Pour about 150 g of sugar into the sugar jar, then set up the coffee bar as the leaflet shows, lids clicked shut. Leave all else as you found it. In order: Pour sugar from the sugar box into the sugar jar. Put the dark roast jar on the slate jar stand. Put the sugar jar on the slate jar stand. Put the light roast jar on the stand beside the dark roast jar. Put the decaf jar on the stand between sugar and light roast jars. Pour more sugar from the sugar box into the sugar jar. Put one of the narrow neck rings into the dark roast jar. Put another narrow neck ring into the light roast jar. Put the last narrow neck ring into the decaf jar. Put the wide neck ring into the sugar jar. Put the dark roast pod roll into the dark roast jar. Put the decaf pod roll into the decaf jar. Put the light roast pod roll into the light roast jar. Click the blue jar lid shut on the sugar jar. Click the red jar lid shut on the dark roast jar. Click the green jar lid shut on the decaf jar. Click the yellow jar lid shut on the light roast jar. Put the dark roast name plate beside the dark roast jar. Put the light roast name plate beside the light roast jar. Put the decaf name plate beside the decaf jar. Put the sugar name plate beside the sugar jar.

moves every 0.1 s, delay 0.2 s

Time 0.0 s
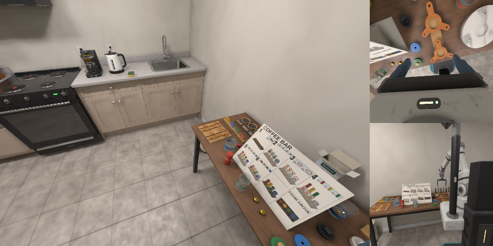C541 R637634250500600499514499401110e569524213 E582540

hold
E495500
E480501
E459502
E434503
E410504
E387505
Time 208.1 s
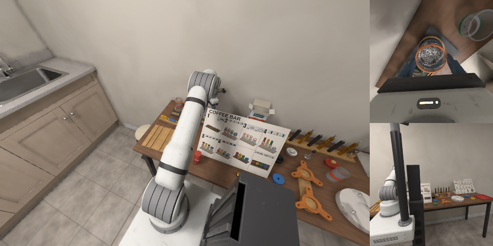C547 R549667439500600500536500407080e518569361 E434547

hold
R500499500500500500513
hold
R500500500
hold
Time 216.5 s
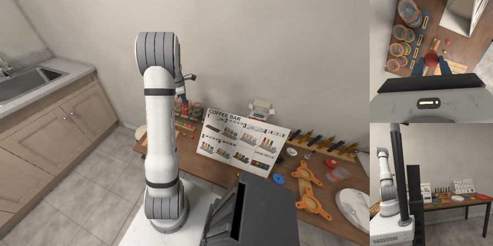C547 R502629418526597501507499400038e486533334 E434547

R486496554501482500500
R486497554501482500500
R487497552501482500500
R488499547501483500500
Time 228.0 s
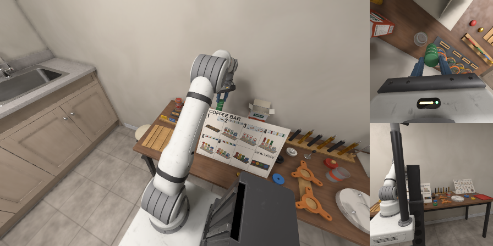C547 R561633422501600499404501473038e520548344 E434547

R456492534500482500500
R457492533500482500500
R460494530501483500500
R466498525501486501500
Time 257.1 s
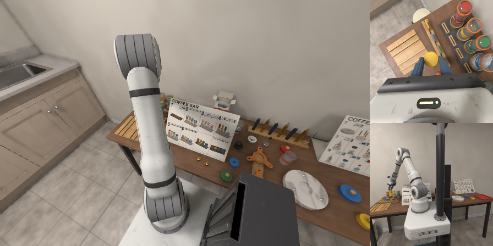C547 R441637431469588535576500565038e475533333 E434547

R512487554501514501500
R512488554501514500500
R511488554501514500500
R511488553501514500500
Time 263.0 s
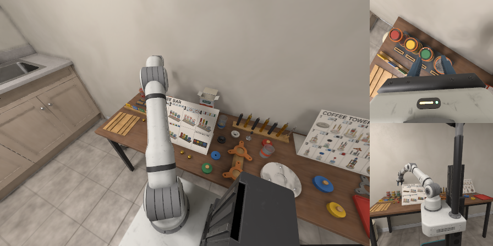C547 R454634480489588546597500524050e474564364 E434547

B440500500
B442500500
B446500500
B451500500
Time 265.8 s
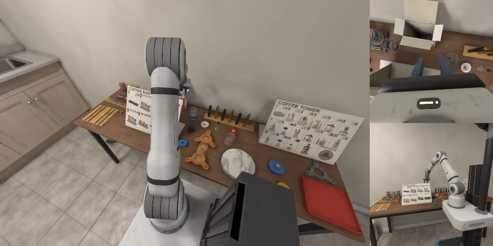C547 R500631444504590543598504482038e490536338 E434547

R543510465498512501500
R543511465498512500500
R543510465498511500500
R543510466498511501500
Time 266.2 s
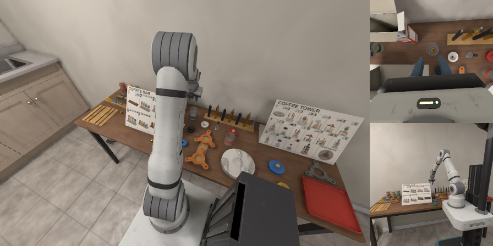C547 R516635431509591540594505467038e496531331 E434547

R543510466498512501500
R543511465499512500500
R543511465499511500500
R543510465498511501500
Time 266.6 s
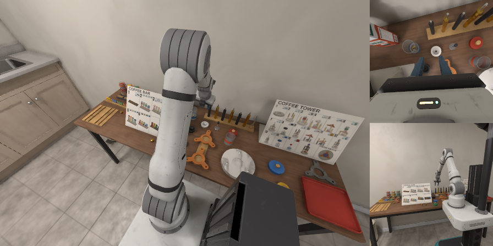C547 R537640414515592535586506450038e502529326 E434547

R543510465498512501500
R542510465498512501500
R542510465498512501500
R543510466498512500500
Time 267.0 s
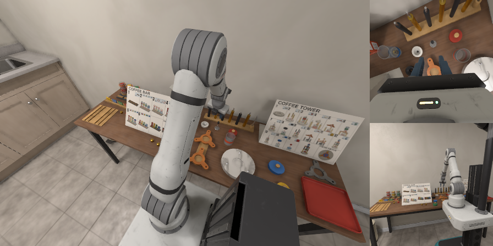C547 R555645399519593530576506436038e509529321 E434547

R543511465498511500500
R542511465498511501500
R542510465498512501500
R542510465498512500500
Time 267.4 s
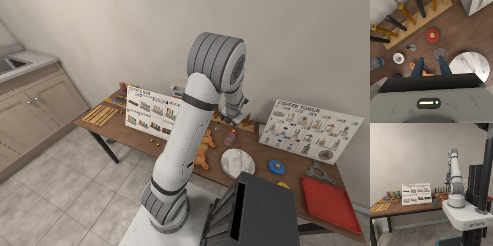C547 R574649384522594525564505424038e517530318 E434547

R542510465499511500500
R543510465499511500500
R543511465498512501500
R542511466498512501500
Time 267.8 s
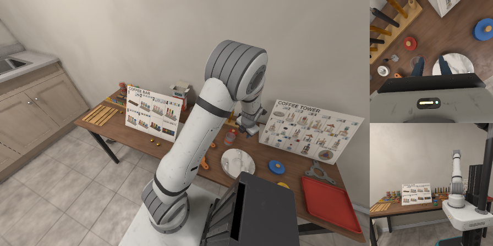C547 R592654368524595519550504414038e527532315 E434547

R542510465498511501500
R542510465498511500500
R542510465498512500500
R541511465498512501500
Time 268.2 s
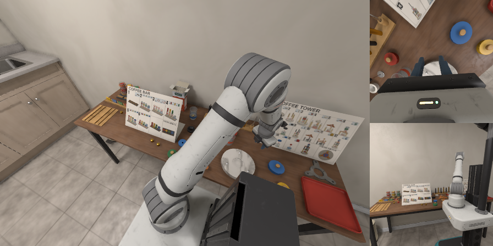C547 R608658355525596513536503407038e538537312 E434547

R541510466499511501500
R537512469499510500500
R531513474499508500500
R519515484499505500500
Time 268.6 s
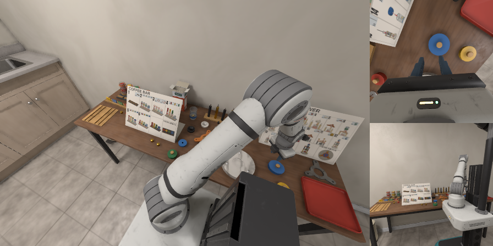C547 R628663338525597506518502402038e549544308 E434547

R508515493499503500500
R502510498
hold
hold
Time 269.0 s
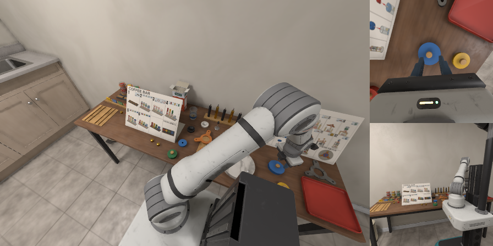C547 R635669332525597503511500401038e556550306 E434547

hold
R500510504
R502520507
R502525507
R501523504
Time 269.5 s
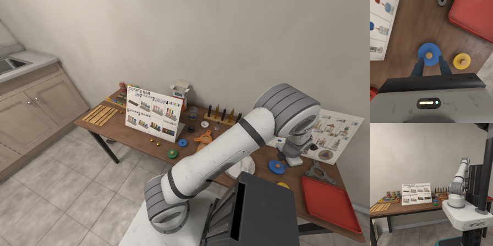C547 R636671333525597503511500401038e558552307 E434547

R500520501
R500516500
R500509500
hold
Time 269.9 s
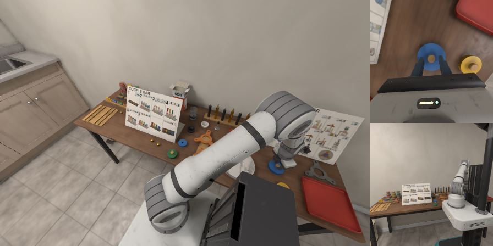C547 R636681335525597503511500401038e562558309 E434547

hold
R500499500500500499462
hold
R499500500500500500500
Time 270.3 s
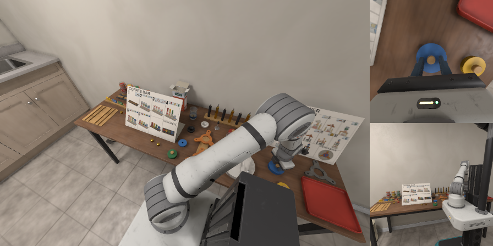C547 R636684335525597503511500401038e563559310 E434547

hold
hold
hold
hold
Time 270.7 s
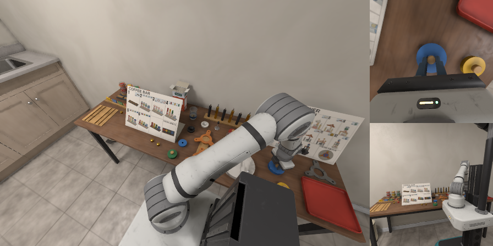C547 R636684335526597503511500401020e563559310 E434547

hold
R500488500
R500474500
R500460500
R500453501
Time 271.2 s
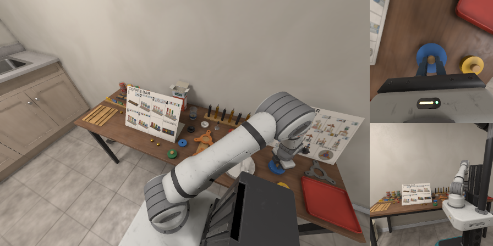C547 R636680335526597503511500401020e562558309 E434547

R501453501
R501459500
R500469500
R500478500
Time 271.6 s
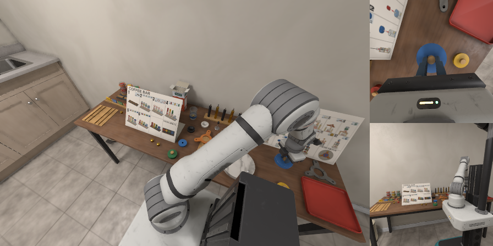C547 R636661335526597503511500401020e555548306 E434547

R500488500
hold
hold
hold
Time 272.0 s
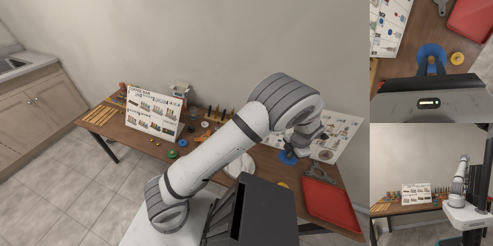C547 R636653335526597503511500401020e551544305 E434547

B501500500
B507500500
R500500501 B517500500
B526500500
B533500500
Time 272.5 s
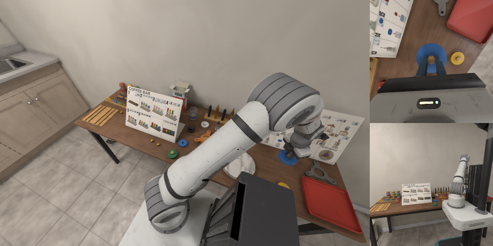C547 R636654335526597503511500401020e550544305 E434547

B541500500
B548500501
B554500501
B559500501
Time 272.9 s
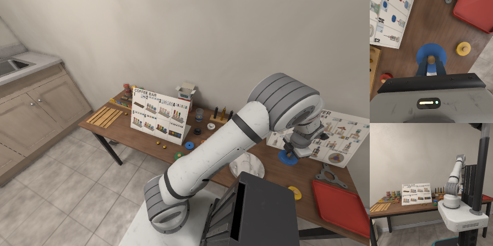C547 R636654335526597503511500401020e550544305 E434547

B562500501
R499499500 B564500501
B565500502
B565500502
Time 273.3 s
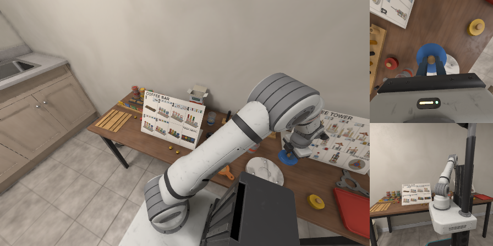C547 R636653335526597503511500401020e551544305 E434547

B563500502
B560501502
B556501502
B550501502
